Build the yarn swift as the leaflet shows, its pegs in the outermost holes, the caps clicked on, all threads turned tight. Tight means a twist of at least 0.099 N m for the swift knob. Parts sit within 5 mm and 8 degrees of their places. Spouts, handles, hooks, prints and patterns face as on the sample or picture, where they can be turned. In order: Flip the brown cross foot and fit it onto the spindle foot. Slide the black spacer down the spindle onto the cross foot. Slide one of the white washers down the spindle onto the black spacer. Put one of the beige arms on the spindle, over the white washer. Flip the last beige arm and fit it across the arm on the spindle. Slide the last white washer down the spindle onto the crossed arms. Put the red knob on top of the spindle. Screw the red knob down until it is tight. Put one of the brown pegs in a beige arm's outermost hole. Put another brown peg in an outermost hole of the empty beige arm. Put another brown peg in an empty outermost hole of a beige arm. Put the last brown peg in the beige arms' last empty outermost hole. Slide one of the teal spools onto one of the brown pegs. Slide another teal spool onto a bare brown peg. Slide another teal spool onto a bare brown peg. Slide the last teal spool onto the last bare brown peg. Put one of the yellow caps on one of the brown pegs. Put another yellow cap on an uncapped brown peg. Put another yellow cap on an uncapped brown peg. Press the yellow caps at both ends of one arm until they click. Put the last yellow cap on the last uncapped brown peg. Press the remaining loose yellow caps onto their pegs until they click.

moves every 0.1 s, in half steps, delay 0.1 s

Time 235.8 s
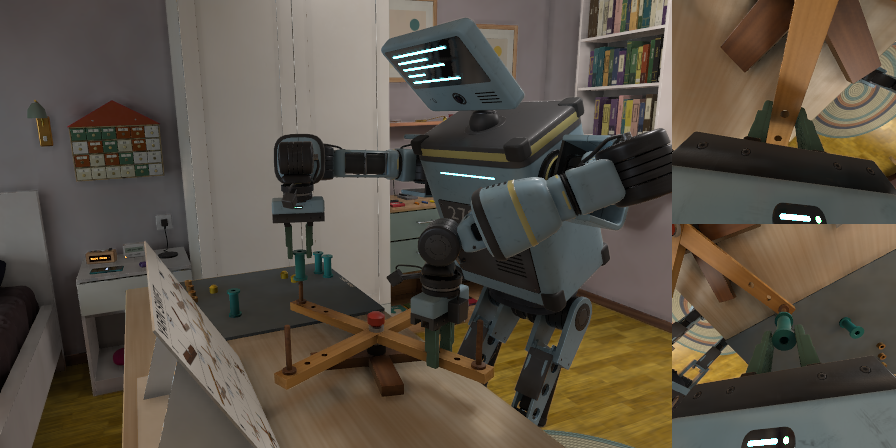C512 R479574515500600500401500490030e487530591 L542606451500600500570500571032e611520433

R501532498
R500532500
R500530500
R500528500
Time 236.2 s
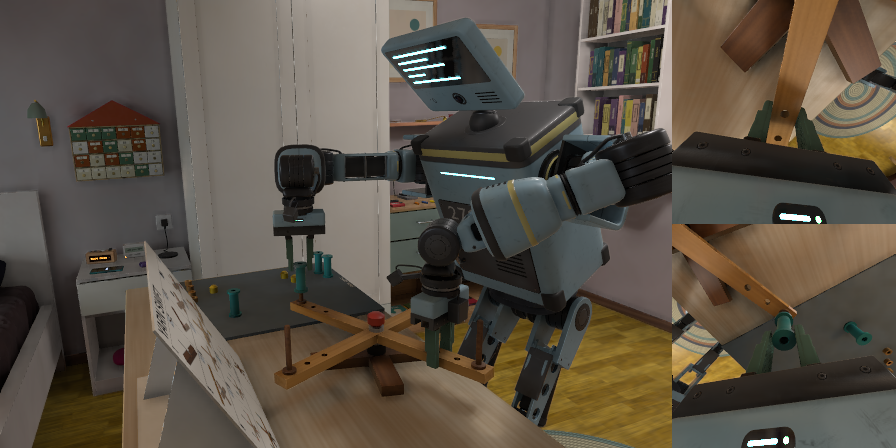C512 R479581515500600500401500490030e486533591 L542606451500600500570500571032e611520433

R500526500
R500520500
R500512500
R501506498
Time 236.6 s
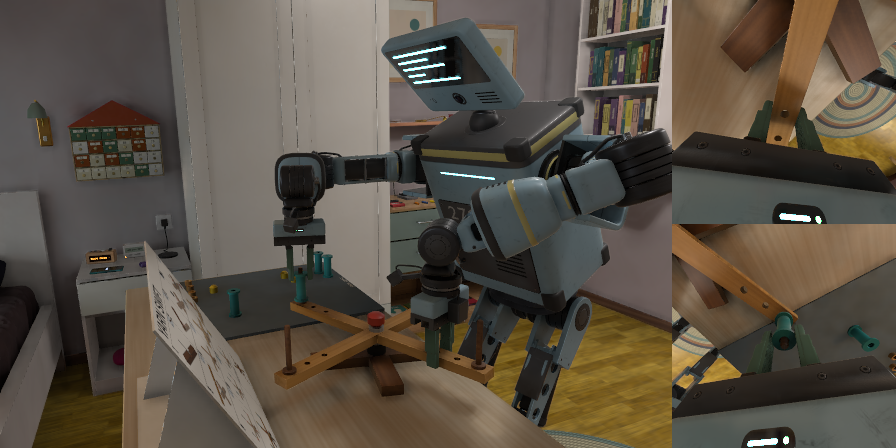C512 R479586515500600500401500490030e486536591 L542606451500600500570500571032e611520433

hold
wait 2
R502502501499500497522 L500500500502500501520
hold
R500500500500500500500
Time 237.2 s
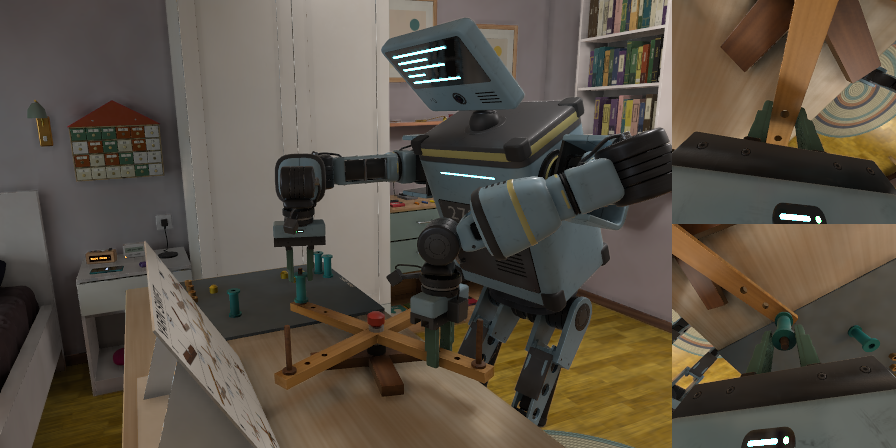C512 R479587515500600500400500490031e486536591 L543606451500600500570500571037e611520433

hold
hold
hold
R497488501 L499488502
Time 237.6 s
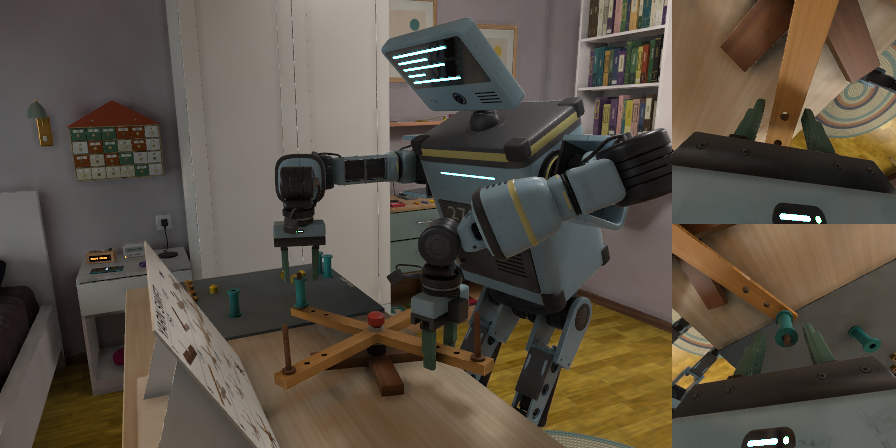C512 R479587515500600500401500490052e486536591 L543606451500600500570500571052e611520433

R492464503 L500464504
R470450512 L501440512498494499500
R441456528 L502426525498484499500
R418480539 L499426539500468500500
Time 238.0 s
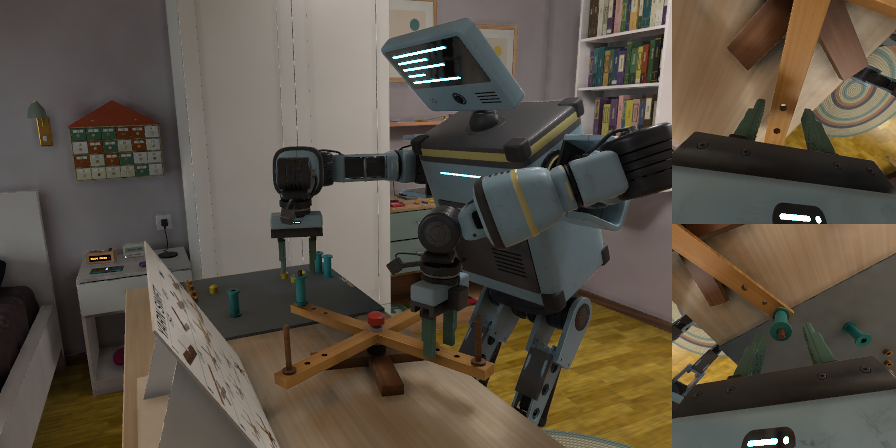C512 R476580516500600500401500490052e486533592 L543599452500600500569500573052e613517433

R409508544501500498500 L499442550500450500500
R407528543 L500460562498438499500e483460518
R408534541 L501474569497434501500e474460523
R411536540 L501486573497434501500
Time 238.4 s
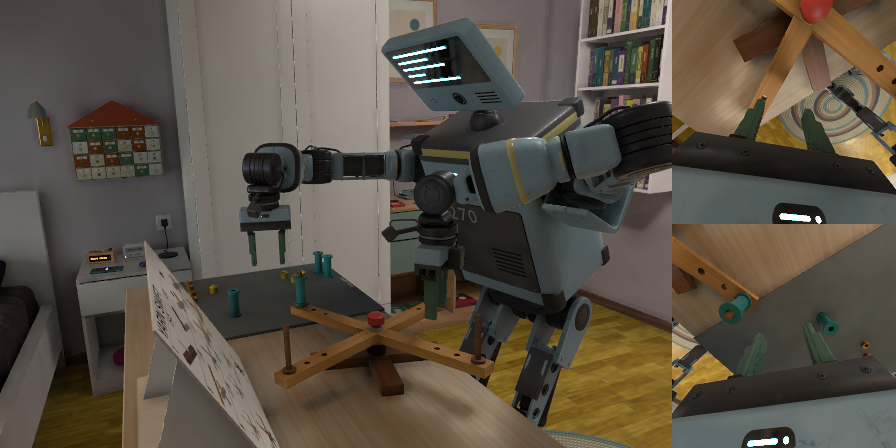C512 R457580524501600500401501490052e485533596 L542586463500600499541501591052e612509436

R413540539 L501494573500432500500
R430542531 L499500572500432500500
R456542519 L500502575498432499500
R481532509 L500506575498434499500e451470539
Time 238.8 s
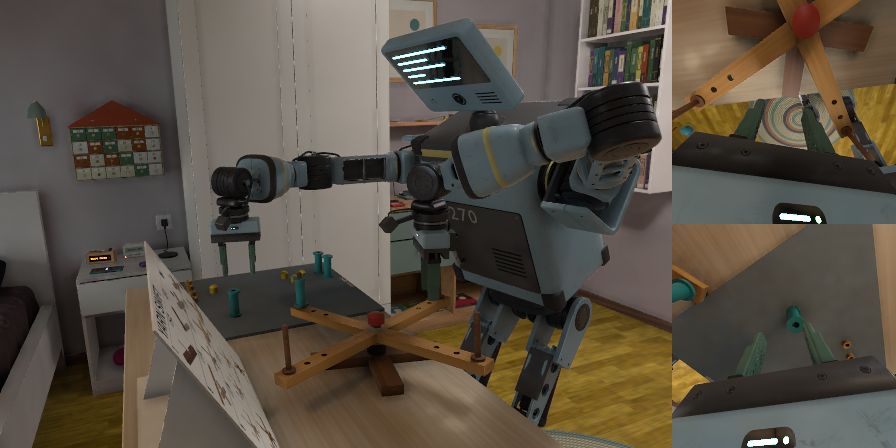C512 R439589532501600500401501490052e485537594 L543584479500600498492502600052e605503441

R492514503 L501510573498434499500
R498502499500500500500 L500518571498434499500
L500530566498436499500
L501538549501452498500
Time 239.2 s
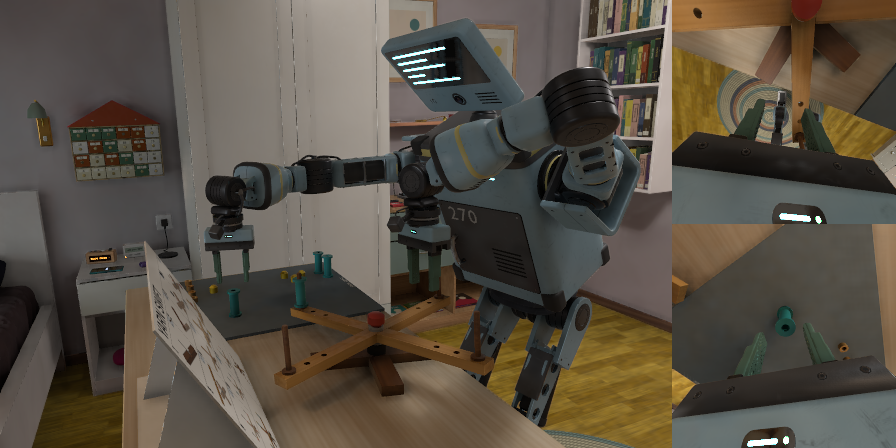C512 R436593534500600500401500490052e486539593 L543586495502600497446504584052e593497450

L500540529500476500500
L500532513
L500516504
hold
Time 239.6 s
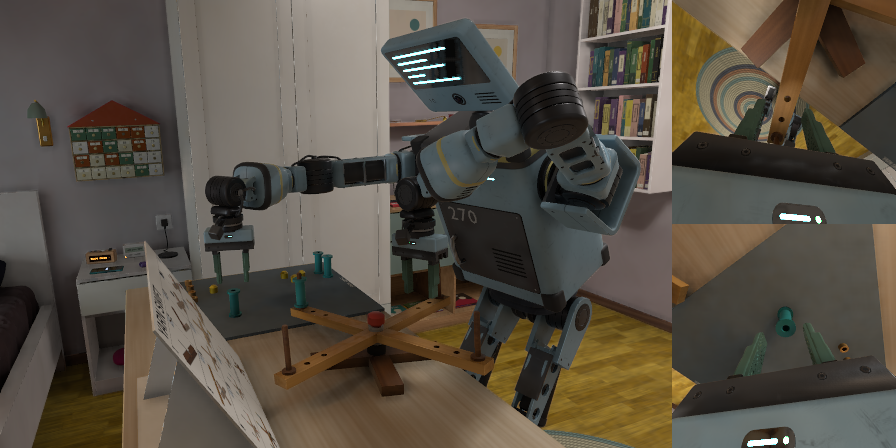C512 R436593533501600500401501490052e486539593 L543594502503600497429504570052e586499455

hold
hold
hold
R498524504 L498526499501500498500
R497546507 L497550501e479522503
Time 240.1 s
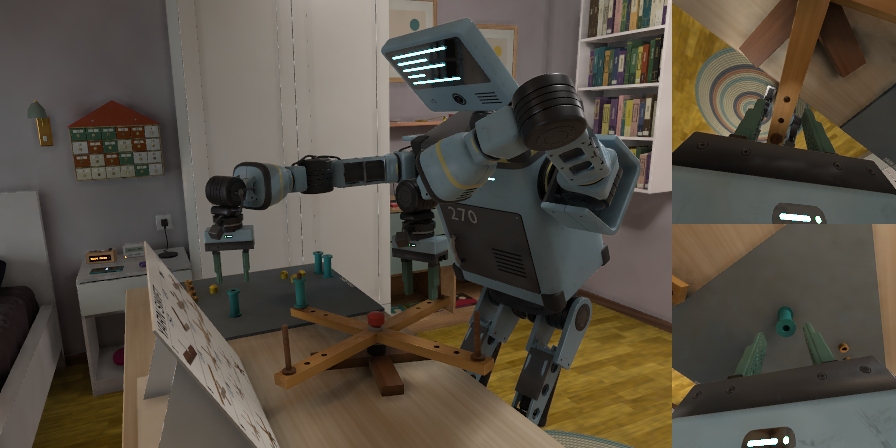C512 R436593533500600500400500490052e486539593 L543595502503600497429504570052e585499455

R496550505 L497554501e478522505
R497532501499500502500 L497540501
R501518498 L500524500
hold
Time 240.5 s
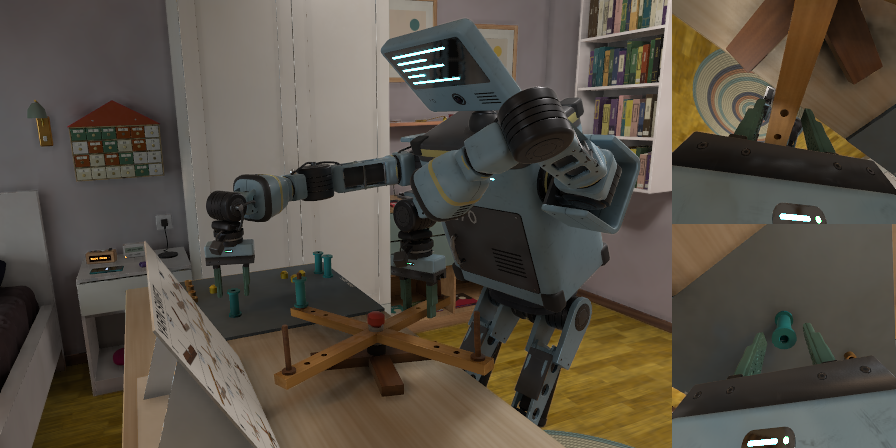C512 R436603534500600500400500490052e486543593 L542605503504600497429505570052e581504456

R500500500
hold
R500500500500500500471 L500500500500500500471
hold
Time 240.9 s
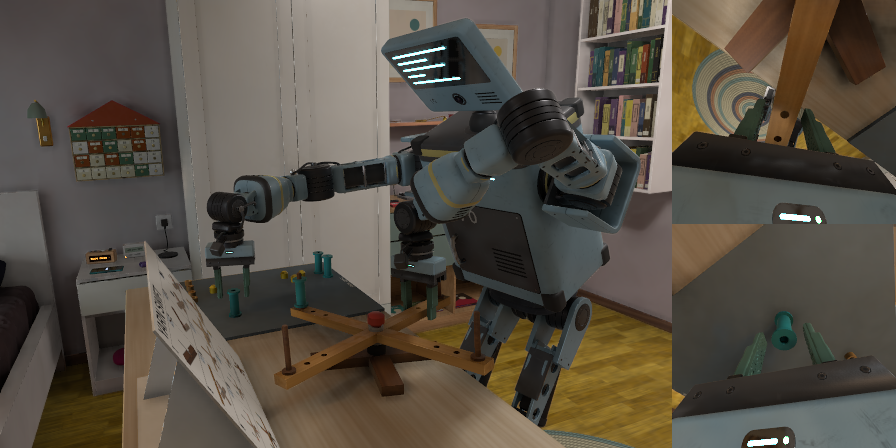C512 R436603534500600500400500490052e486543593 L542606502503600497429504570052e580505456

hold
hold
R503498499 L501500498500502500500
R510490498 L506500492502508501500
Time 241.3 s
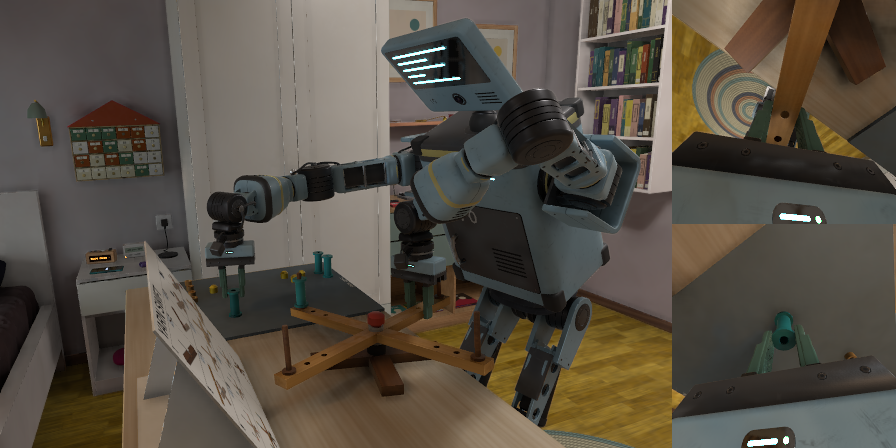C512 R436603534500600500400500490029e486543593 L542606502503600497429504570032e580505456

R518482495500500500492 L512500484502516501500
R524478491 L521500474500526500500
R524476491 L524500467500534500500e537508464
R528470491 L525500461502538501500e545522455
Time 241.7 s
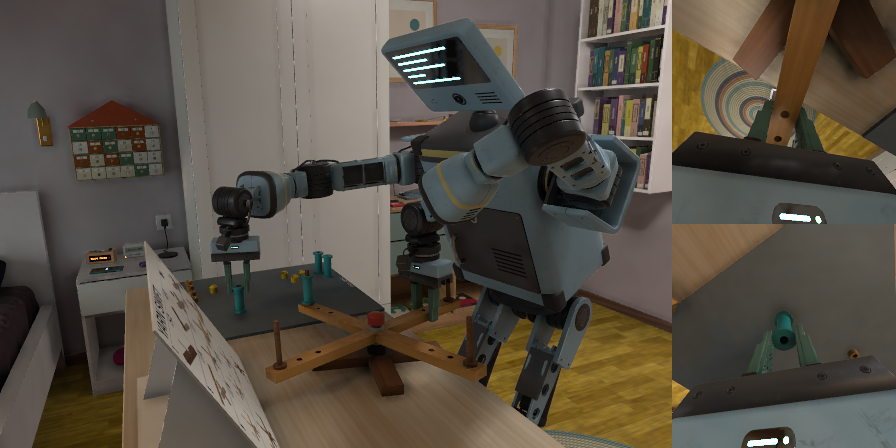C512 R440599533500600500400500490029e485542595 L546606498503600497441504580032e584505452

R535466487 L521500459502538501500e545516461
R537462486 L519500458500536500500e542516467
R539462487 L516500457500536500500e550528459
R539462487 L514500456500536500500e547528465
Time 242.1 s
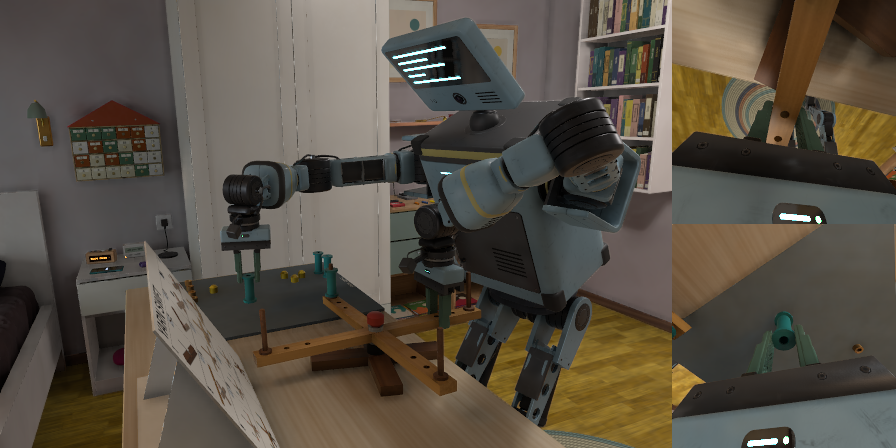C512 R447591530500600500400500490029e484539598 L550606489501600498466502594032e594509444

R539464487 L511500452499538502500
R537462486 L507500452500536500500e547526471
R537464486 L504500453502536501500e544528476
R537462486 L500500452502536501500e539518483
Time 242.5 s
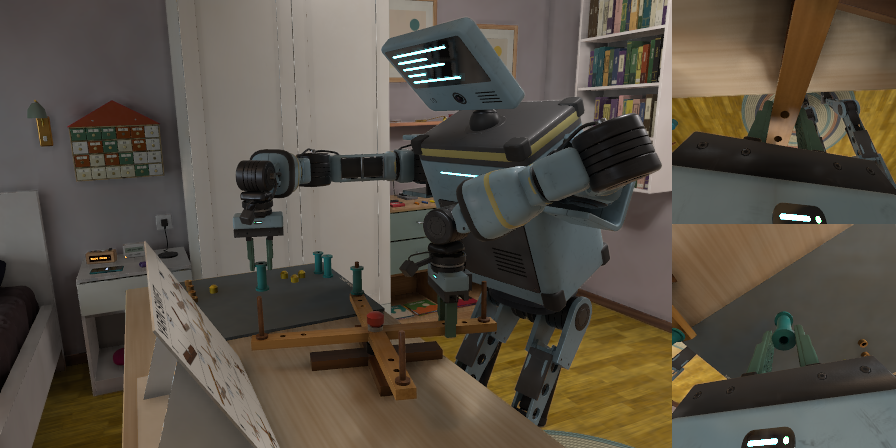C512 R456583528500600500401500490029e484535599 L552606479501600498493502600032e604515437

R538460485 L496500452500536500500e529504489
R539462487 L492500455499536502500
R539460487 L491498454499536502500
R537464486 L488500455502536501500
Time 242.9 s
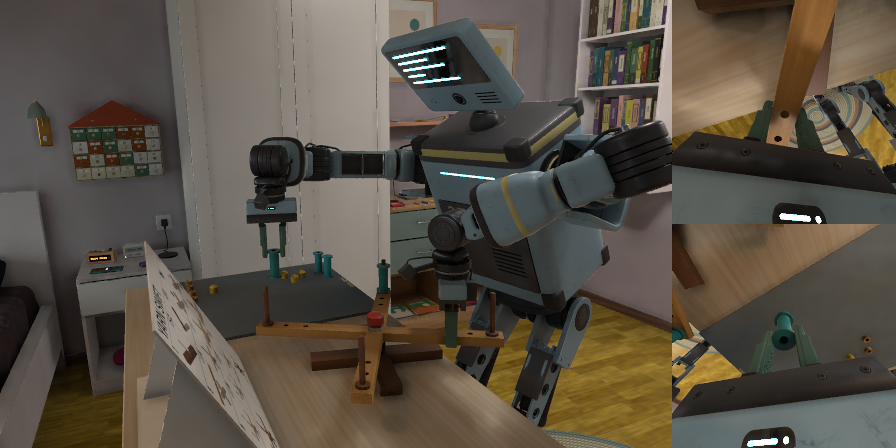C512 R464574525500600500401500490029e484531598 L551606469500600499522501598032e611517434

R537464486 L484500455502536501500
R537464486 L480500458500536500500
R536466488 L477498459499536502500
R529480489 L474500461501538503500
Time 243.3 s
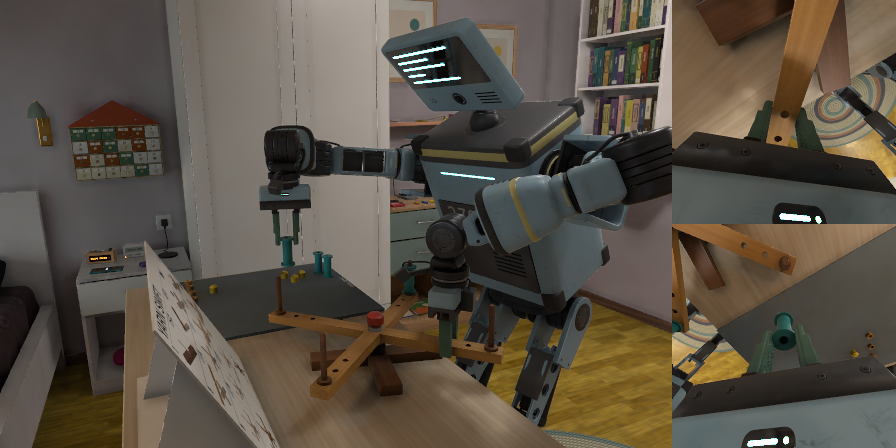C512 R472567522500600500401500490029e485528597 L548606460501600499548500588032e613519432

R521494492 L471500462502536501500
R518502495 L476500471500528500500
R515502496500502500500 L481498480500520500500
R511502496 L489498490e495498502
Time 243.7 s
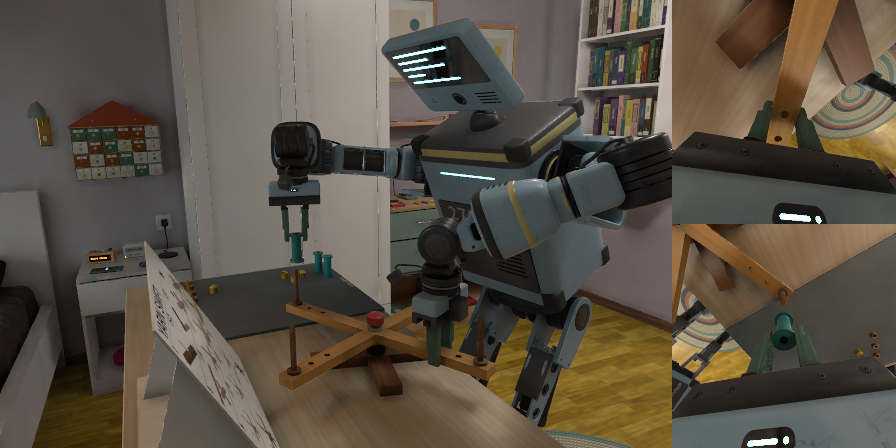C512 R477565520500600500401500490029e486526595 L543606452501600500568500573032e612521432

L497498496501502503500e499492502
R500500500 Le504494500
hold
hold
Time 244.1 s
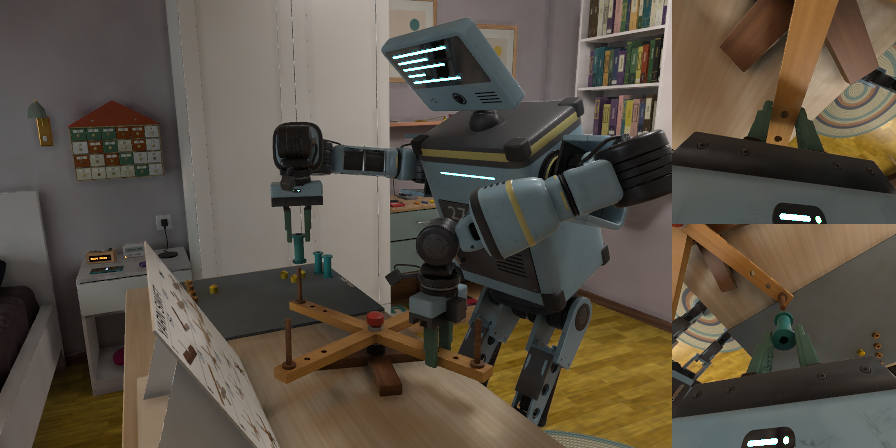C512 R478565520500600500400500490029e486526595 L542606452500600500570500571032e611520433

hold
hold
R499502482
R499502464
R500506471 L498500499
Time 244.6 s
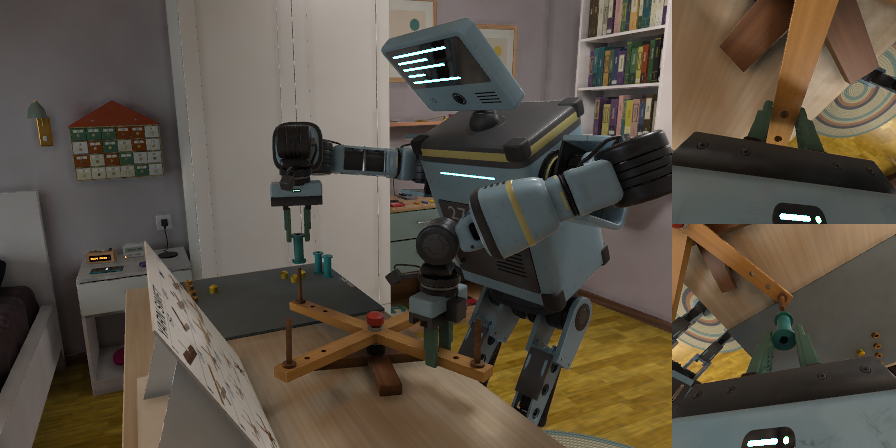C512 R478565519500600500400500491029e486526594 L542606452500600500570500571032e611520433

R500508491
R499510502499500502500
R500510504
R502510501
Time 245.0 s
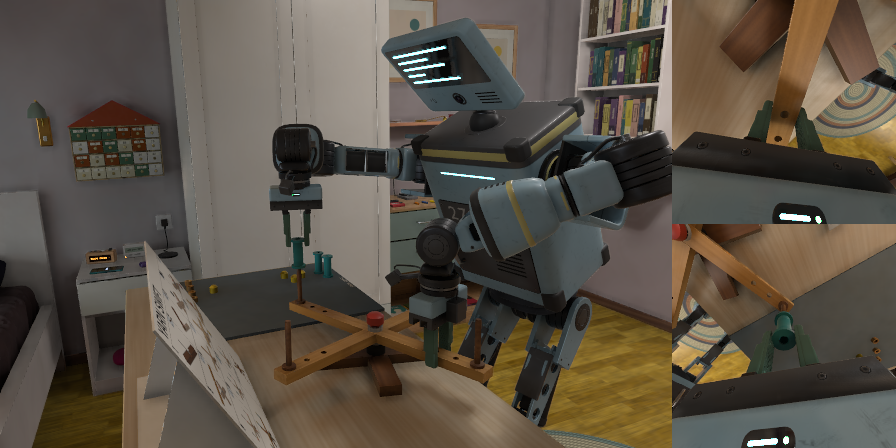C512 R478567515500600500400500491029e487527590 L542606451500600500570500571032e611521433

R501510498
hold
R500504500
hold
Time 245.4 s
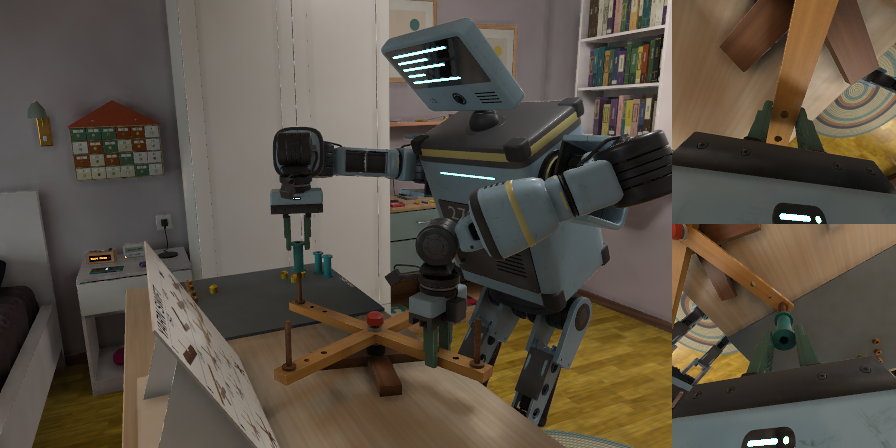C512 R478569515500600500400500491029e487528590 L542606451500600500570500571032e611520433

hold
R500512500
R500526500
R500532500
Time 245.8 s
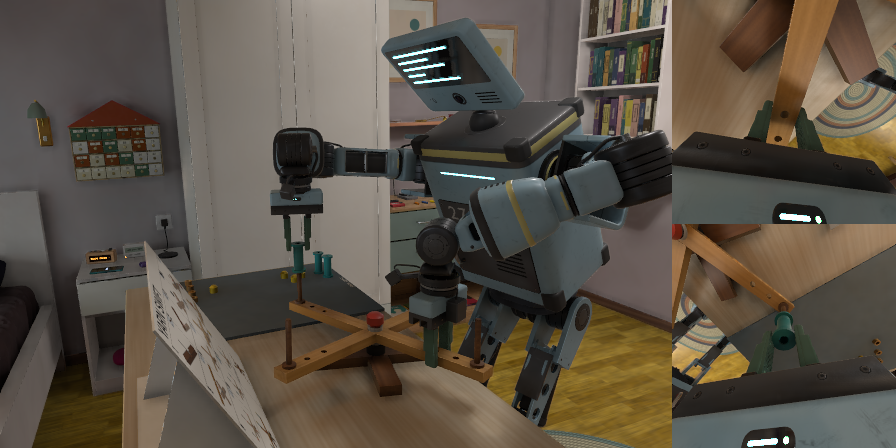C512 R478570515500600500400500491029e487528591 L542606451500600500570500571032e611520433

R500530500501498498500
R500530500e499508502
R500532500
R500530500
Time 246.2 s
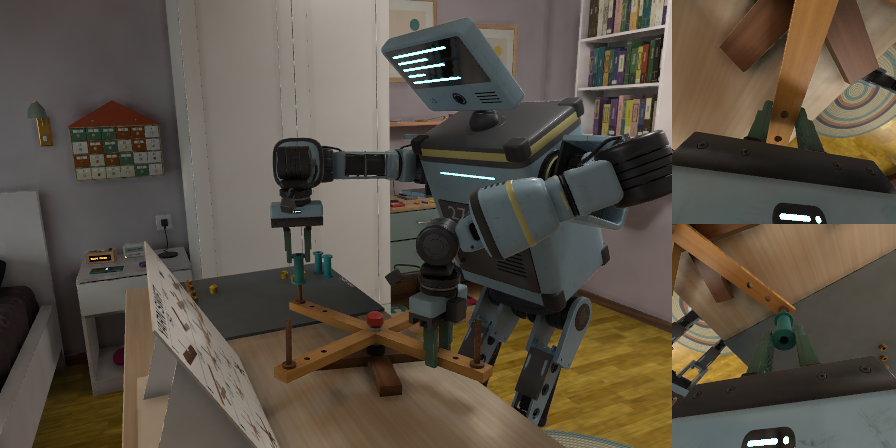C512 R478577515501600500401501490029e486531591 L542606451500600500570500571032e611521433

R503532499
R503530499
R500526500
R500518500
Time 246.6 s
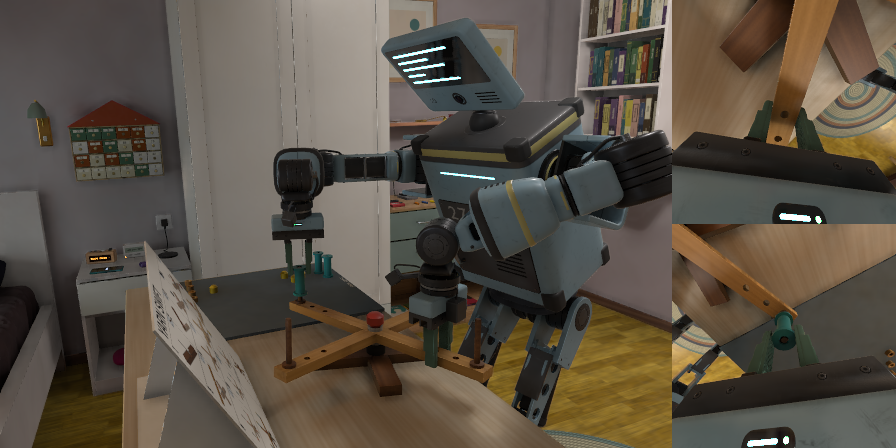C512 R478584515500600500401500490029e486534591 L542606451500600500570500571032e611520433

R500512500
hold
hold
hold
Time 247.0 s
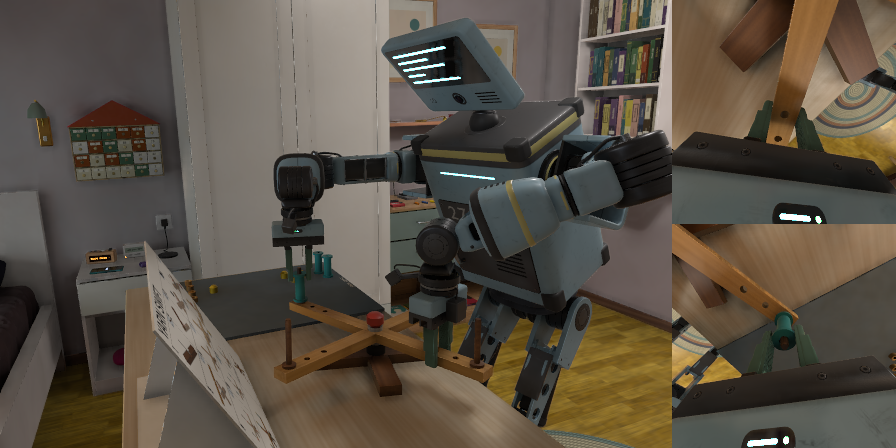C512 R478586515500600500401500490029e486536591 L542606451500600500570500571032e611520433

R500500500500500500523 L500500500500500500520
hold
hold
L500500500502498501500
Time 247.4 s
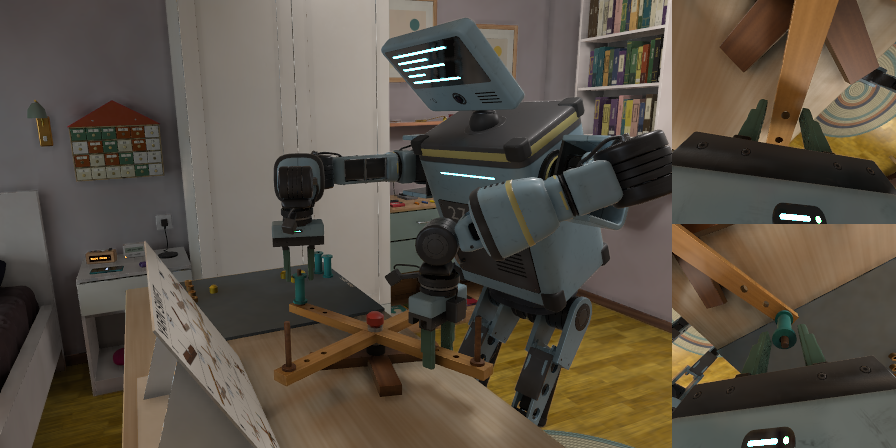C512 R478586515500600500401500490046e486536591 L542606451500600500570500571052e611520433

hold
hold
R501488507 L501484503
R503468521 L500458504
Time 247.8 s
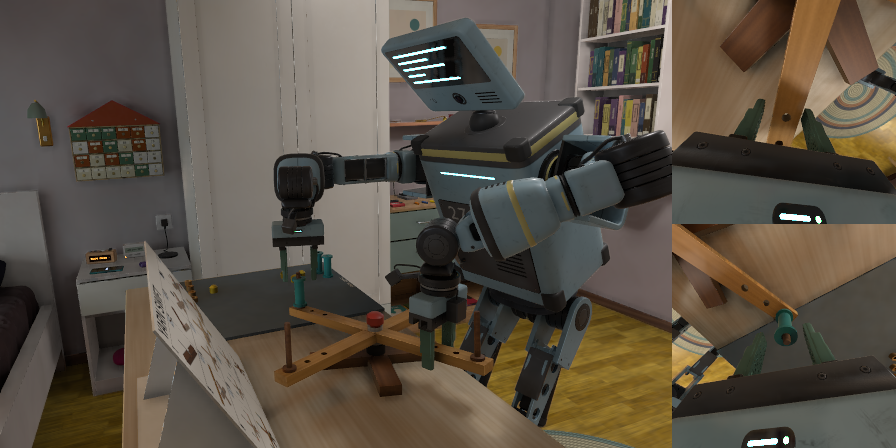C512 R478586515500600500401500490052e486536591 L542606451500600500570500572052e611521433

R509462548 L500434515500492500500
R513474581 L500422533500476500500
R514490602 L500430553499458502500
R515502611 L499450568499442502500e488458516
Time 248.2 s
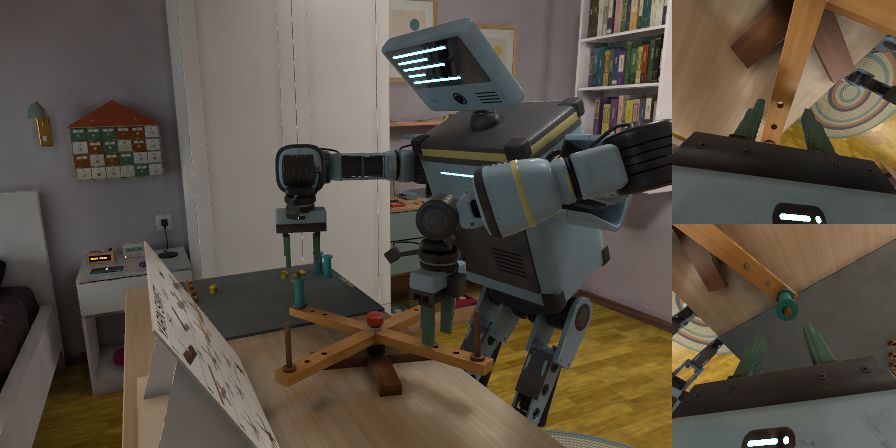C512 R480580525500600500401500490052e484533601 L542594455500600501564500577052e613515433

R517512610501500498500 L500476575500430500500e473464520
R517514610 L499492577500426500500e465468523
R517514610 L498504581499426502500e458476524
R517514610501500498500 L500510581497426501500e452478528
